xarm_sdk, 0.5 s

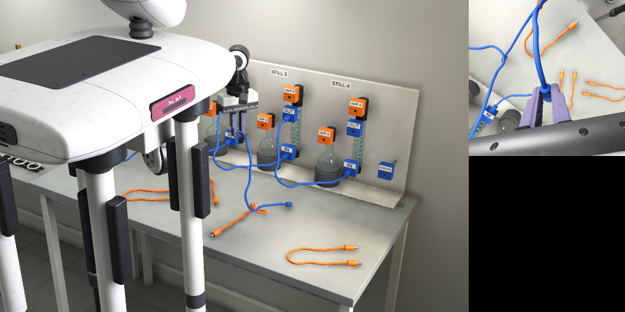R 581 -2 278, -1 -2 -100, -81 58 -1, 14. Base. Camera -819 -816 999, 77 46 -44, 51 -86 1
arm.set_servo_cartesian([580.8, -2.0, 278.4, -179.7, -1.4, -125.6])
arm.set_gripper_position(107)
base.move(0.0, 0.0, 0.0)

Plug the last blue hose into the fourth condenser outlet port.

arm.set_servo_cartesian([585.8, -20.2, 390.6, -179.5, -3.9, -130.9])
arm.set_gripper_position(0)
base.move(0.2, 0.0, 0.0)
